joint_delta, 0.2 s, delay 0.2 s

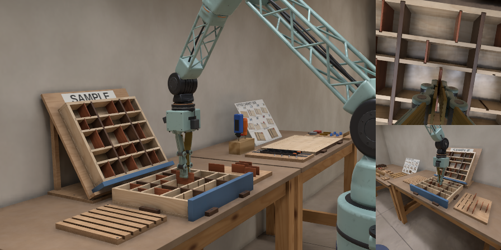R joints 17 44 98 0 38 -19, 801 -241 93, 0 0 -100, 2 -100 0, 3. Torso joints 149. Camera -177 1108 477, 58 -81 -12, -82 -58 -2

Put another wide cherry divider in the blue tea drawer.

R500522506500471500497
